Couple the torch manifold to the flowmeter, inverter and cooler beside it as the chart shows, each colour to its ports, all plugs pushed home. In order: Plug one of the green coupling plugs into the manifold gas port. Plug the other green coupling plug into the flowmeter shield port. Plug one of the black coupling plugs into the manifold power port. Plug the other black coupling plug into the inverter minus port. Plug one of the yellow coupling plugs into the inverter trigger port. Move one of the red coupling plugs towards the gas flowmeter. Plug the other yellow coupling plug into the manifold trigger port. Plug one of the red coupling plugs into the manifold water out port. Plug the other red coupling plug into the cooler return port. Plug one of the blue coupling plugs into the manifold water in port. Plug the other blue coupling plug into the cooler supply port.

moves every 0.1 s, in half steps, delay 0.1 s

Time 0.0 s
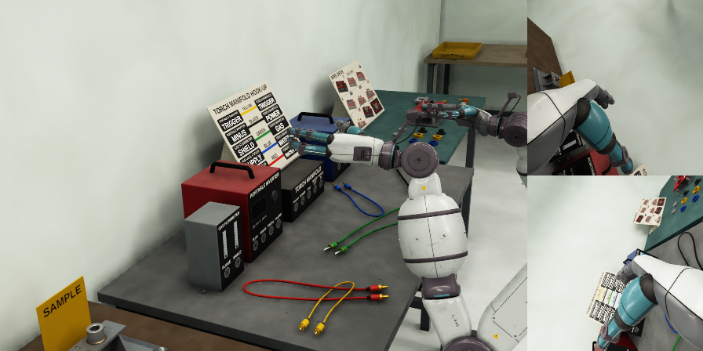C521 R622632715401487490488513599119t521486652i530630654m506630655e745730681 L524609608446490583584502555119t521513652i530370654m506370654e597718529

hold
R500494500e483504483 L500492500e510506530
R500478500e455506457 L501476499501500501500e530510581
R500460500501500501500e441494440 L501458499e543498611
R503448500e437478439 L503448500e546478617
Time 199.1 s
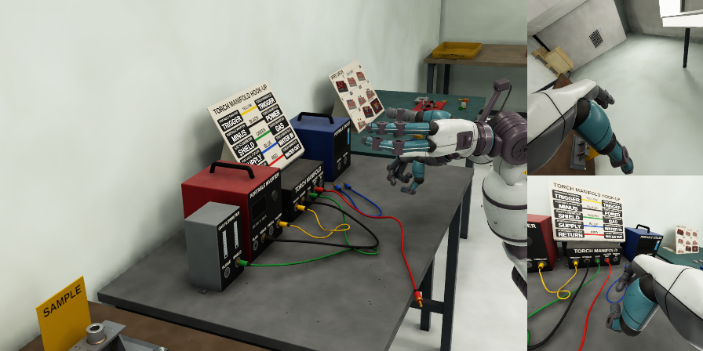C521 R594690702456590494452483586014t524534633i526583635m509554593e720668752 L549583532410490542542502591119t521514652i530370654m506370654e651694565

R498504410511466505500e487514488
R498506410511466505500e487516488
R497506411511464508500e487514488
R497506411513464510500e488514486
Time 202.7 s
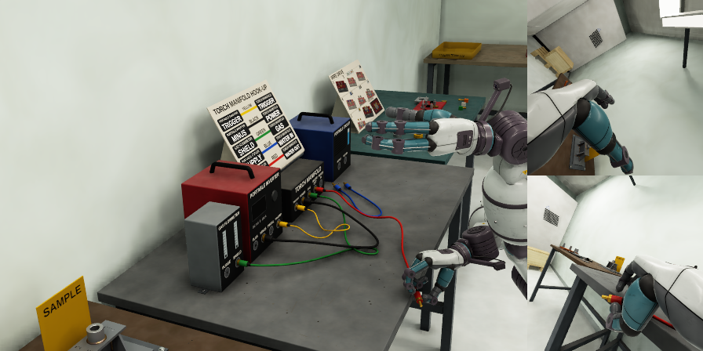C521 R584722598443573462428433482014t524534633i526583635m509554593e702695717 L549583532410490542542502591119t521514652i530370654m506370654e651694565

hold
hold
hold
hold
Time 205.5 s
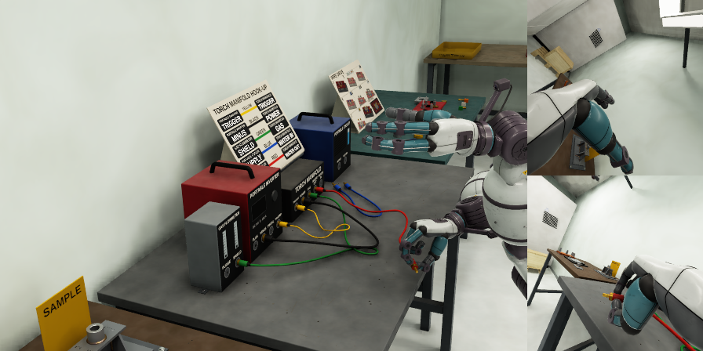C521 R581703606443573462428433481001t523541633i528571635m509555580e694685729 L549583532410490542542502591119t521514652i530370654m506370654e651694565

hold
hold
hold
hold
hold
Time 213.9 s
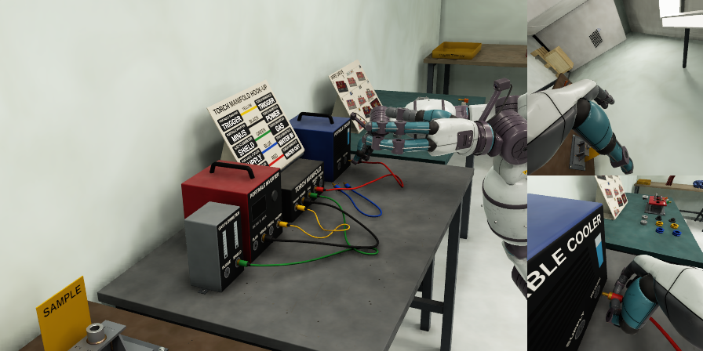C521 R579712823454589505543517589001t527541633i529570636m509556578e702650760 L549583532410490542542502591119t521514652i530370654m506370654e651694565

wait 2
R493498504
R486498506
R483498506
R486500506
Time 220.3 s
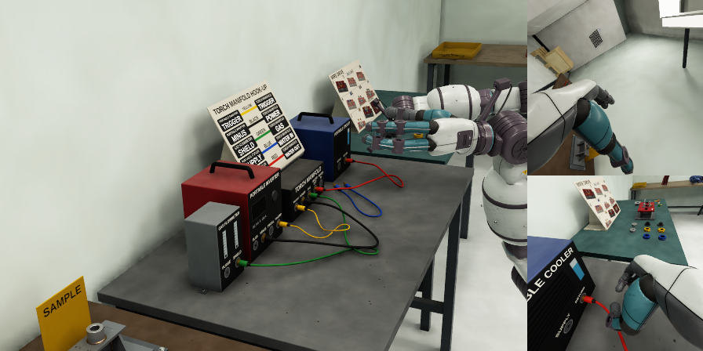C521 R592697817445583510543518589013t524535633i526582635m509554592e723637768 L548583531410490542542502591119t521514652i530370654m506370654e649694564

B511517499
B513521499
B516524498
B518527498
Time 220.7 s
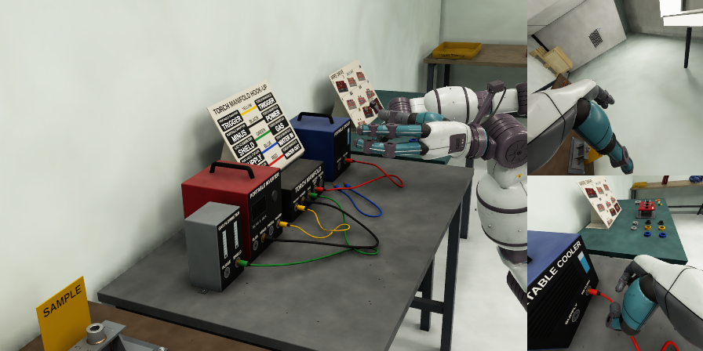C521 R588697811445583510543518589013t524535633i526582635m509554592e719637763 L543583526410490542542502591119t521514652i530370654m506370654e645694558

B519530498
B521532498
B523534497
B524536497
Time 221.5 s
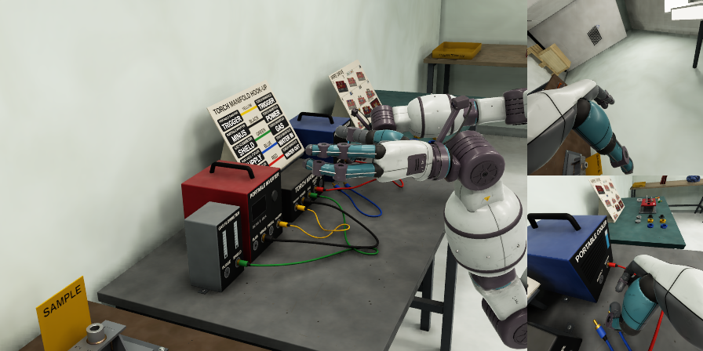C521 R569697787445583511544517588013t524535633i526582635m509554592e699637737 L519583503411490544544502590119t521514652i530370654m506370654e621694534

B524537498
B523535498
B522533498
B521531497
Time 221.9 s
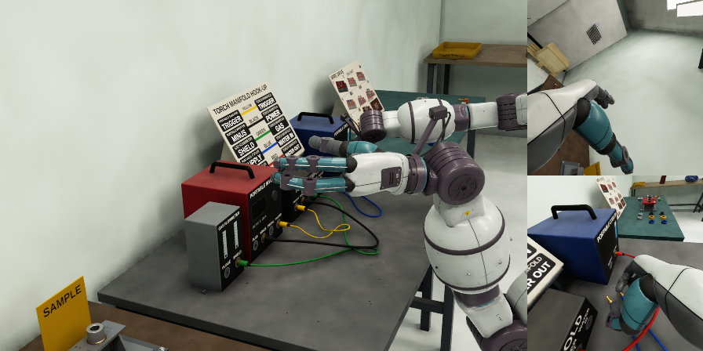C521 R556697772445583512545517588013t524535633i526582635m509554592e685637719 L504583488411490544544502590119t521514652i530370654m506370654e606694517

B519529497
B516526498
B514523499
B512519499
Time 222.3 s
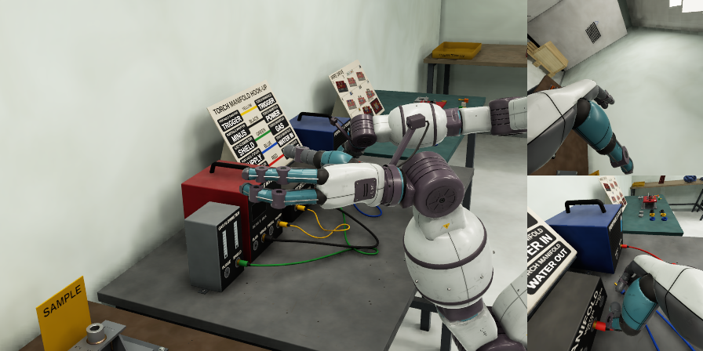C521 R549697763445583512546517587013t524535633i526582635m509554592e679637711 L495583479411490545545502589119t521514652i530370654m506370654e598694509

B510515499
B507510499
B504506499
hold
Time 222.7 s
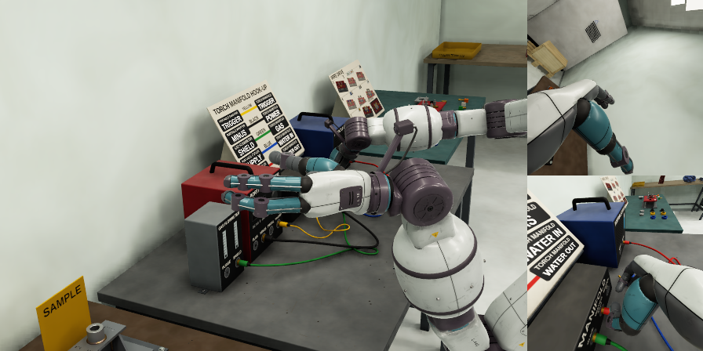C521 R544697757445583512546517587013t524535633i526582635m509554592e674637705 L489583473411490545545502589119t521514652i530370654m506370654e592694503

hold
hold
hold
hold
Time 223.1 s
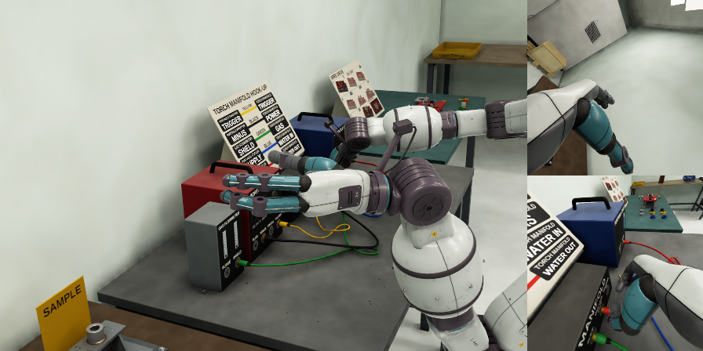C521 R544697757445583512546518587013t524535633i526582635m509554592e674637705 L490583474411490545545502589119t521514652i530370654m506370654e592694503

hold
hold
hold
R501500501t500499500i500501500
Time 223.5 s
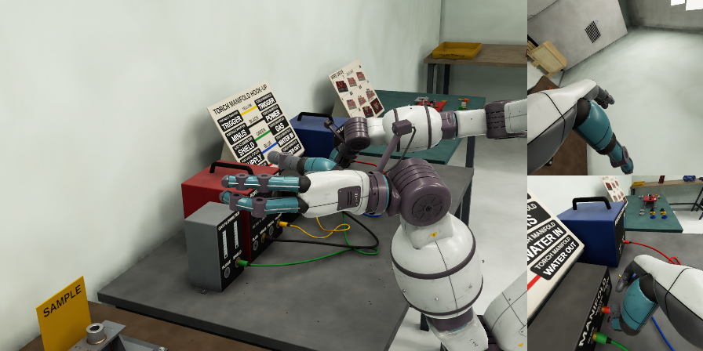C521 R544697757445583512546517587013t524535633i526582635m509554592e674637705 L489583474411490545545502589119t521514652i530370654m506370654e592694503

R507498501503508500500t500495500i500504500
R516496504506516500500t500492500i499508500
R527496504506526500500t500490502i499510501
R537498505508532500500t496489507i497510506
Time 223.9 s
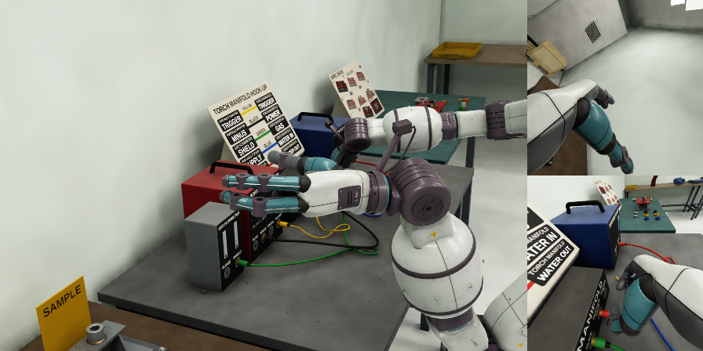C521 R547696758446582519553515583021t524529633i525588635m509554592e674638705 L489583474411490545545502589119t521514652i530370654m506370654e592694503

R543502505510536498500t495489512i497509510
R543510505510538496500t497489515i497510516
R538518509510538496500t500492513i499505513
R531526514510536496500t503496508i500501507
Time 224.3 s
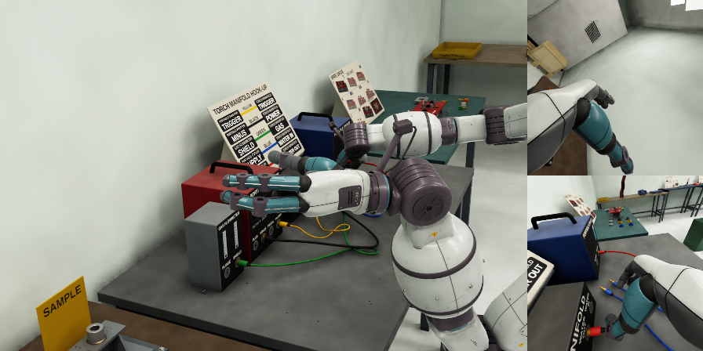C521 R557698761456581540576509565045t520513650i521603652m509554592e672643702 L489583474411490545545502589119t521514652i530370654m506370654e592694503

R524536521510534496500t502499503i500501502e460536481
R516540527507532496500t502499501e453536480
R508538527506524497500e457530481
R502534521503514497500t499499500
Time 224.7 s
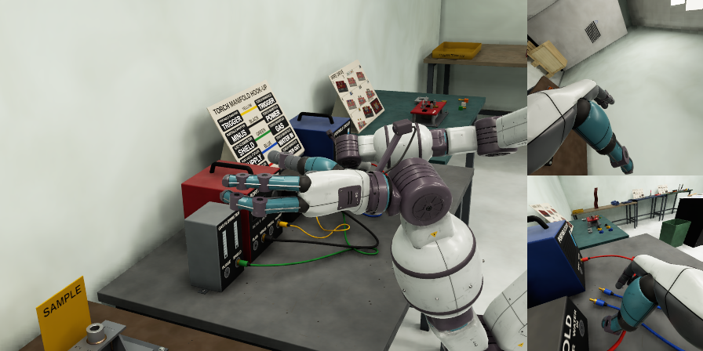C521 R562706766468579552588504547046t523512654i521604654m509554592e664650698 L489583474411490545545502589119t521514652i530370654m506370654e592694503

R499516513
hold
R501500499
hold
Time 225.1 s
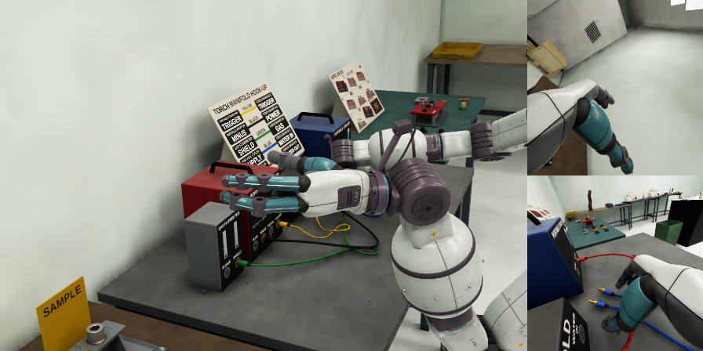C521 R562708768470579553589503545047t522512654i521604654m509554592e661651697 L489583474411490545545502589119t521514652i530370654m506370654e592694503

R500502500501500499500
hold
R493498504499496501500
R482494513497488506500
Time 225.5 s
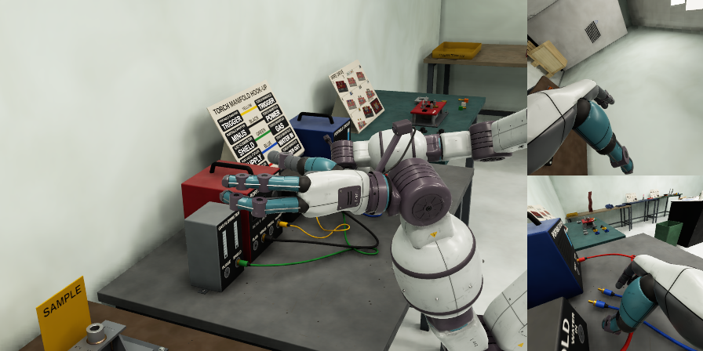C521 R561708768470579553589503546047t522512654i521604654m509554592e661652697 L489583474411490545545502589119t521514652i530370654m506370654e592694503

R478494520495480509500
R476502522493474510500
R479512519492474509500
R485522513492474509500
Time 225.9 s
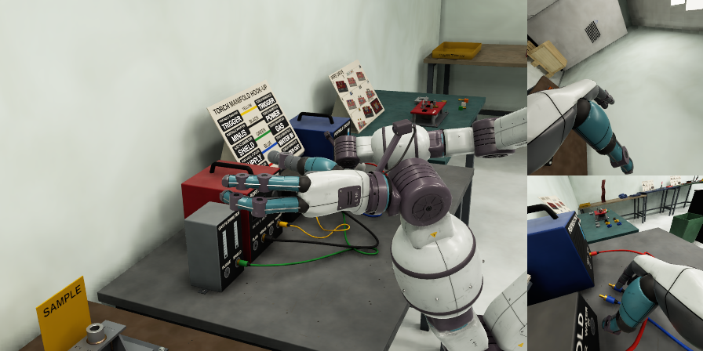C521 R556708772457579543580511560047t522512654i521604654m509554592e665649699 L489583474411490545545502589119t521514652i530370654m506370654e592694503

R492526509492476509500
R499526504493482507500
R503518503496488504500
R504510501
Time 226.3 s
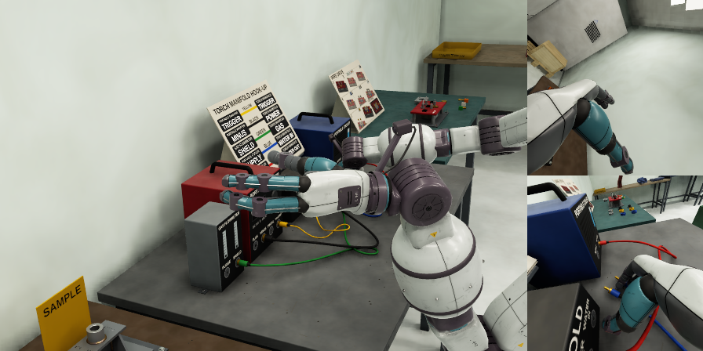C521 R554713773449579534571517569047t522512654i521604654m509554592e669648700 L489583474411490545545502589119t521514652i530370654m506370654e592694503

R509502505
R516502510
R521500512i500502501
R523500514
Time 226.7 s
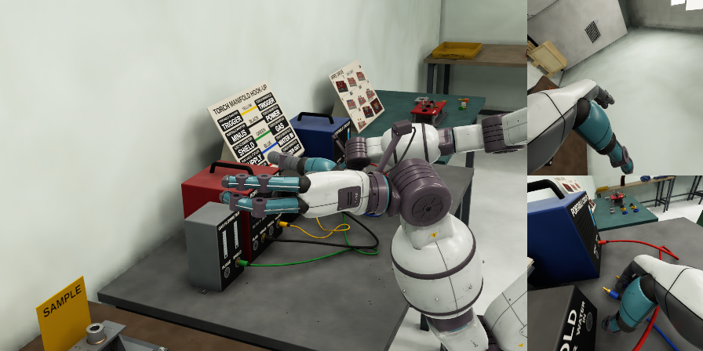C521 R556714774448579533570517570046t522512654i522602654m509554592e671647701 L489583473411490545545502589119t521514652i530370654m506370654e592694503

R516498510i499503500
R503496503e504488504
hold
hold
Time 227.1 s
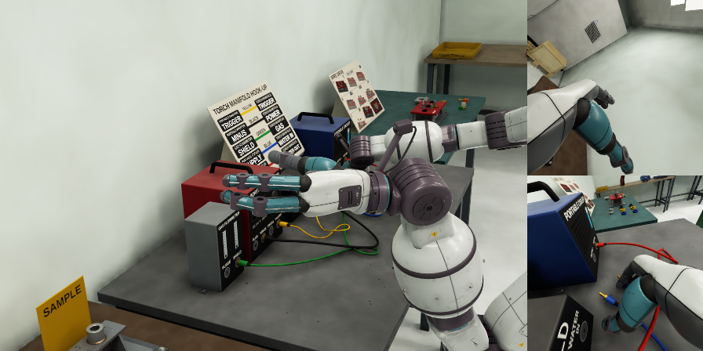C521 R559713776448579533570517570047t522512654i521605655m509554592e674645702 L490583474411490545545502589119t521514652i530370654m506370654e592694503

R500500500i501499500
hold
hold
hold
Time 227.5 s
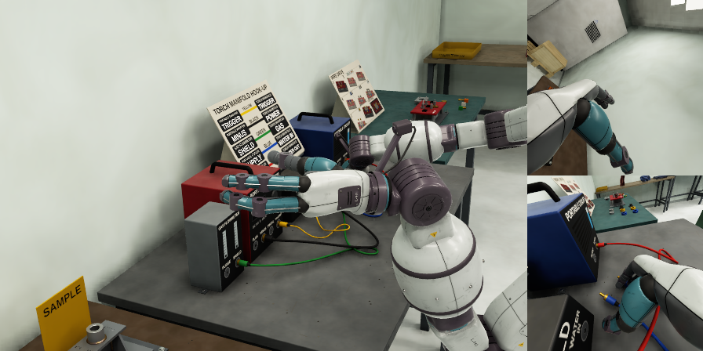C521 R559713776448579533570517570047t522512654i522605655m509554592e674644702 L489583474411490545545502589119t521514652i530370654m506370654e592694503

hold
R499500499
hold
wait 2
R496500504503506500500t500502497i500497495
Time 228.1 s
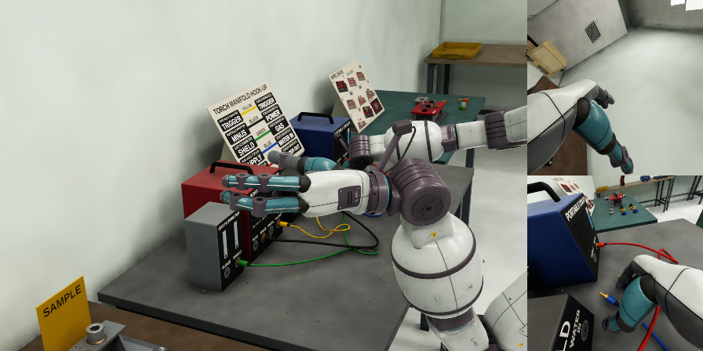C521 R559713775448579533570517570047t522512654i522605655m509554592e674644702 L489583474411490545545502589119t521514652i530370654m506370654e592694503

R493500507507514498500t501506490i501493489
R492502506508516497500t502510483i502491485
R492502503508516494500t502509483i502491486
R492502506508516494500t501508489i502491491
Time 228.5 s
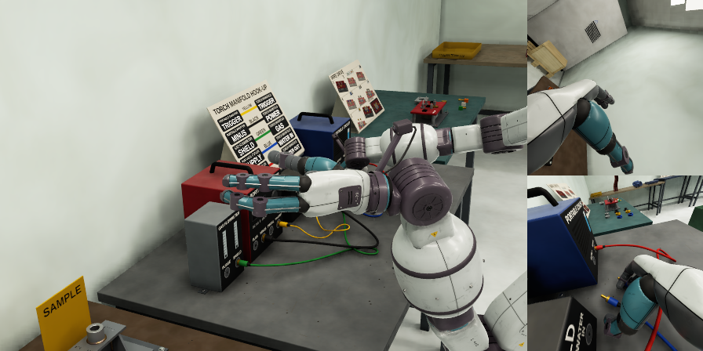C521 R558713777452578541576513564033t523521641i523595641m509554592e667649699 L489583474411490545545502589119t521514652i530370654m506370654e592694503

R492500506508514497500t500508495i501491496
R493502507508514497500t500508499i501492499
R494502506508516494500t500507500
R492500506508516494500t501499500i501497499
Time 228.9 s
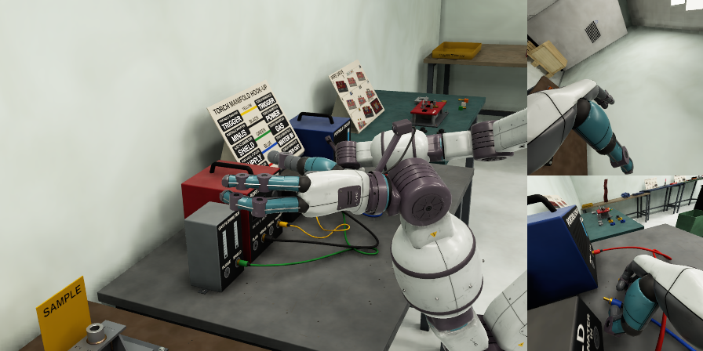C521 R557713779459577549582508557020t524529633i525585635m509554592e661652697 L489583474411490545545502589119t521514652i530370654m506370654e592694503

R492500506507514496500t500497500i500499500
R494512503506510497500t500500499
R500522500t500504500
R501526499t500503499i500497499
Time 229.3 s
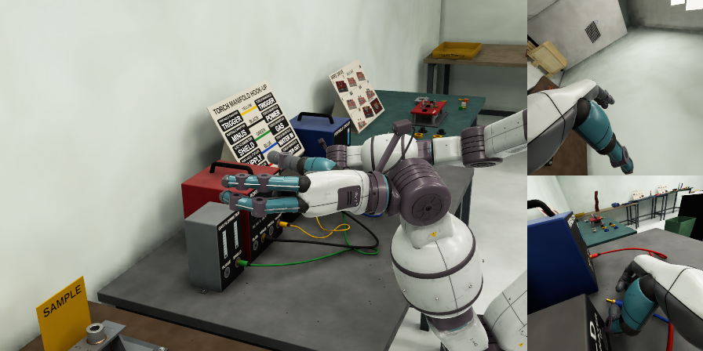C521 R555715780467576556588503548017t524530633i526582635m509554592e653656693 L489583474411490545545502589119t521514652i530370654m506370654e592694503

R501524501t501508498i502491497m500500497
R500524500t499500500i500501500m500500501
R500522500t500500501
R500518500
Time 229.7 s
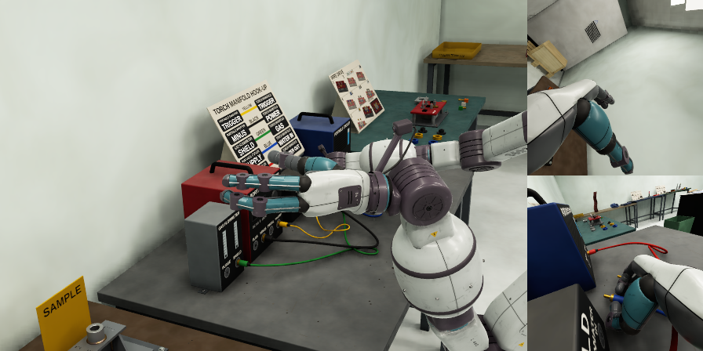C521 R556719780467576556588503548009t525536632i527577633m509554591e652657692 L489583474411490545545502589119t521514652i530370654m506370654e592694503

R500514500
hold
Ri499502501m499501502
Rt499499500
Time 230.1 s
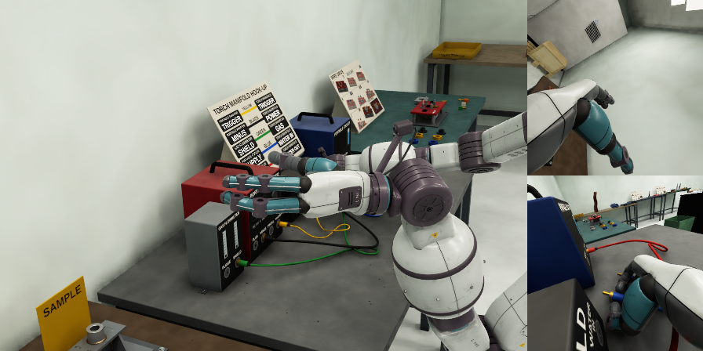C521 R556721780467575557588502548013t525534633i526581634m509554592e651658691 L490583473411490545545502589119t521514652i530370654m506370654e593694503

hold
Ri499503502
hold
Rt499501500i499500501
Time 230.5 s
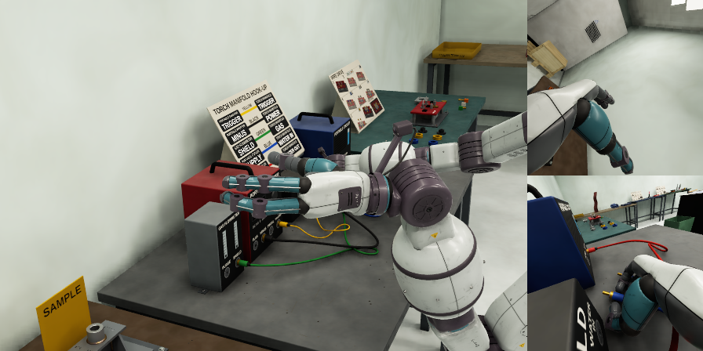C521 R556721780467576557588502548014t525534633i526582634m508554592e651658691 L489583473411490545545502589119t521514652i530370654m506370654e593694503

R500510500t500504500i500496501m500500501
R500506500
Rt500504500i500495500
Ri501495500
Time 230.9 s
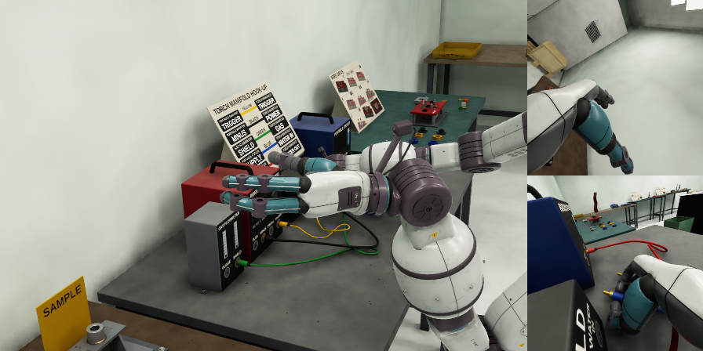C521 R556720780467576557588502548009t525537633i526579635m508554592e651658692 L489583473411490545545502589119t521514652i530370654m506370654e592694503

R497506500t500502500i501495500
Ri500495500
Rt499502500i500495500
Rt500503500i500501500
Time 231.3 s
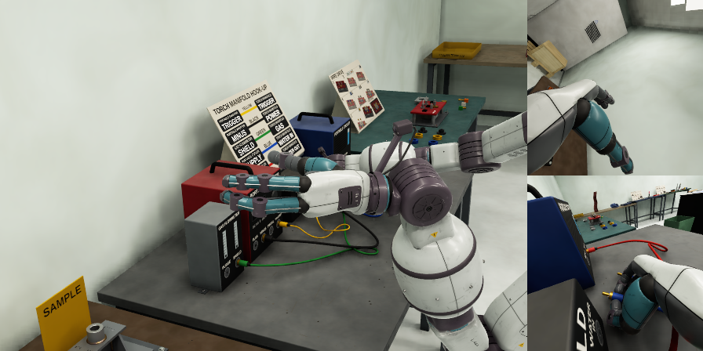C521 R556720780467576557588502548004t524539633i527573635m508554592e651658691 L489583473411490545545502589119t521514652i530370654m506370654e592694503

Rt500501499i500498499
Rt500506498i501493497m500500498
Rt501510496i502489495m500500496
Rt501511495i502488494
